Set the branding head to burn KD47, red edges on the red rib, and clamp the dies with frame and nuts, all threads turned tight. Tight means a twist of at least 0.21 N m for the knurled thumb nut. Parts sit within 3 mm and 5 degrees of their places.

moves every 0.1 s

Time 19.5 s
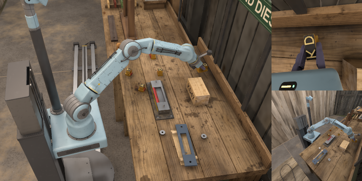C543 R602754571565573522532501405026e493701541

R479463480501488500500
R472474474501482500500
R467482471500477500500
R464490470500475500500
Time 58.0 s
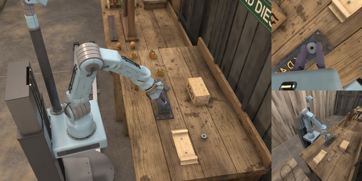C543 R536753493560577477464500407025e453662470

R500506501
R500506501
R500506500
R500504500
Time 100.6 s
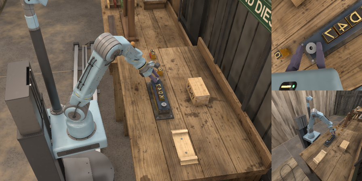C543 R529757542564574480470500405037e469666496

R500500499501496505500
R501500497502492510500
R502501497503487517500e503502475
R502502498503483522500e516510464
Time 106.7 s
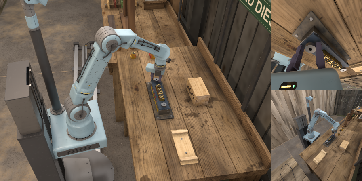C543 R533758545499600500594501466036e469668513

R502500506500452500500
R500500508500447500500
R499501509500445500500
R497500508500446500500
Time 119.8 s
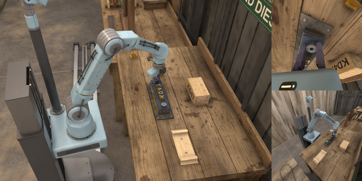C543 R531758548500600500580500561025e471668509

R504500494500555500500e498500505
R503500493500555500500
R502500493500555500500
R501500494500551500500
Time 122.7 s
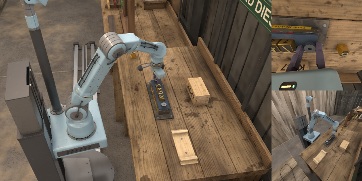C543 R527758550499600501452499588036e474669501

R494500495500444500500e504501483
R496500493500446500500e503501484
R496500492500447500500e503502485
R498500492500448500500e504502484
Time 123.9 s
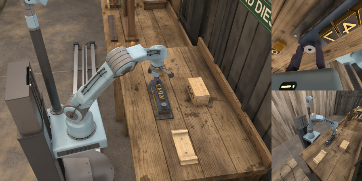C543 R528758542498600500475499403036e483675482

R506500502501455500500e521520481
R505500504500465500464e515515490
R502500504500480500500
hold
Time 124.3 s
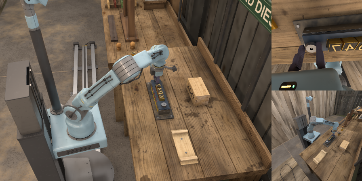C543 R530758543498600500527501404027e490681476

hold
hold
hold
hold
hold
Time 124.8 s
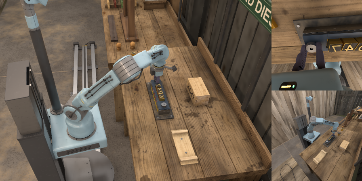C543 R530758543498600500527501404025e490681476

R499500500500515500500
R497501500500531500500
R495501500500542500500e484484516
R495500501500549500500
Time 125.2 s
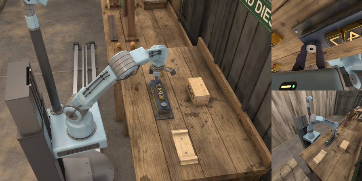C543 R528758543498600501480500402025e486678480

R495500502499552500500
R496500503499553500500
R496500504499552500500
R497500504499553500500
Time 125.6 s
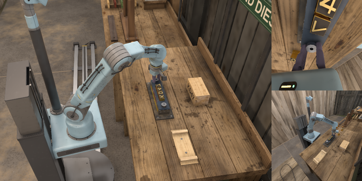C543 R526758544499600501417499445025e480672486

R498500505499552500500
R499500505499553500500
R501500506500553500500
R502500506500554500500
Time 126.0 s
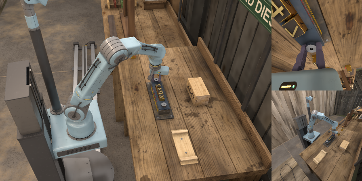C543 R526758547499600501402499522025e476670493

R503500505500554501500e497499513
R504500505500555501500e499500512
R505500504500556500500e498499513
R506500503500555500500
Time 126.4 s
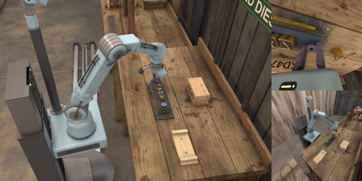C543 R527759549500600501449499586025e474669499

R507500502500555501500
R507500501500556501500
R507500499500555500500
R507500498500555500500
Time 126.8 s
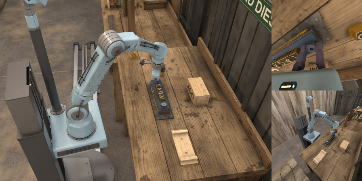C543 R530759549499600501530500595025e473669505

R506500497500554500500
R506500496500555500500
R505500495500556500500
R504500494500555500500e498500506
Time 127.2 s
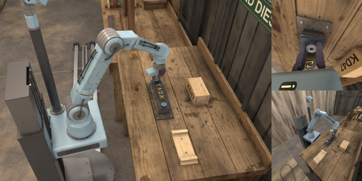C543 R532759548500600500591500542025e471668510

R503500494500555500500
R502500493500555500500
R501500494500549500500
R500500495500543500500
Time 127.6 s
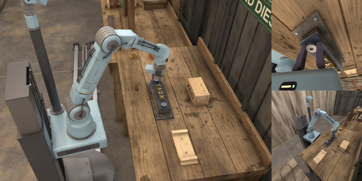C543 R532759545499600500595501468025e469668512

R500500496500528500500
R501500498500512500500
hold
hold
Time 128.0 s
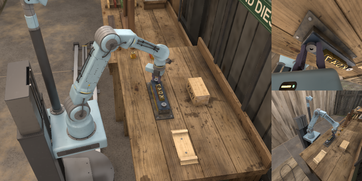C543 R532759545499600500587501451025e468668514

R501500499500499500511
hold
hold
hold
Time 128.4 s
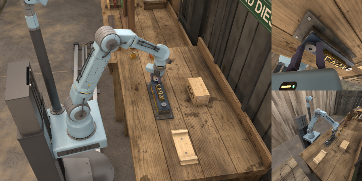C543 R532759544499600500587501451036e468668514

R501500501500496500500
R504500501500484500500
R505501503500469500500
R504501505500456500500
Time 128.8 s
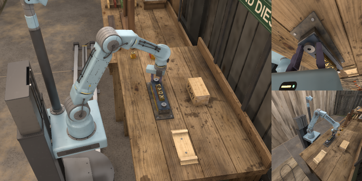C543 R534759545500600500598500482036e469668513

R501500507500448500500
R499500508500446500500e507502490
R497500508500445500500e507502490
R496500507500445500500e505501491
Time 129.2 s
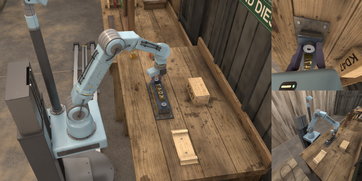C543 R533759549500600501581500558036e472669509

R494500506500445500500e504501491
R493500505500444500500e503500490
R492500503500444500500e502500490
R491500502500444500500e502499489
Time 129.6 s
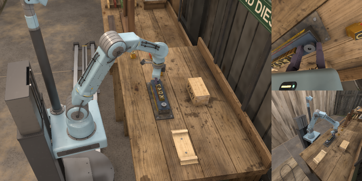C543 R530759550499600501510499599036e474669505

R492500500500446500500e502499489
R492500498500446499500e501499488
R492500497500444499500e501500486
R493500495500446500500
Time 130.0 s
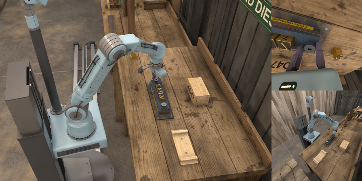C543 R526759550499600501435499576036e474669500

R494500494500445500500
R496500493500446500500
R497500492500446500500
R499500492500446500500
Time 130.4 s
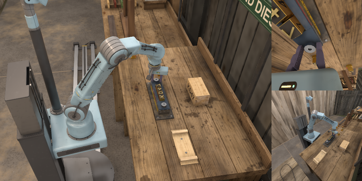C543 R525759546499600501400499505036e475669493

R500500492500447500500e508505482
R502500492500448500500
R504501492500448500500
R505500494500448500500
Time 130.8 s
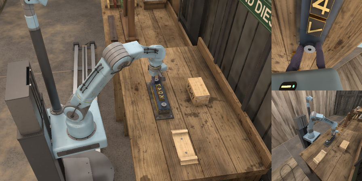C543 R526759543499600500425499433036e479672486

R506500495500447500500
R507500496500447500500e515512484
R507501498500447501500e518515483
R507501500500453501500e520519483
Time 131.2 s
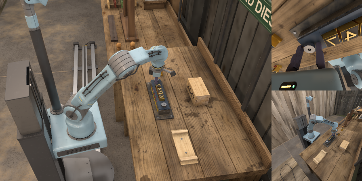C543 R529759542498600500495500400036e485677480

R505500504501459500464e517517488
R503500504501473500500e510510495
R501500503500488500500
hold
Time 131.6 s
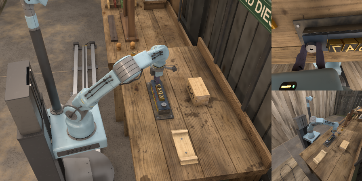C543 R530759543498600500527501404026e490681476

R500500500500500500500
hold
hold
R499500500500514500500
R497500500500529500500
